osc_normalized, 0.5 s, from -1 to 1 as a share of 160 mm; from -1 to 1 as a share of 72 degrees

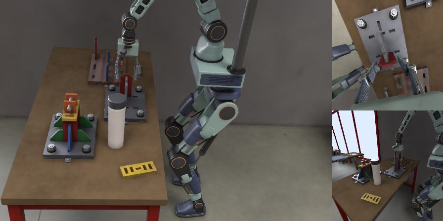R 428 53 888, 0 -1 -100, 100 1 0, 71. Base. Camera 456 1716 1839, -12 -82 -56, -99 8 10

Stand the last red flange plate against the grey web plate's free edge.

[0.088, -0.206, 0.267, -0.002, 0.002, -0.090, -0.02, 0.000, 0.000, 0.000]
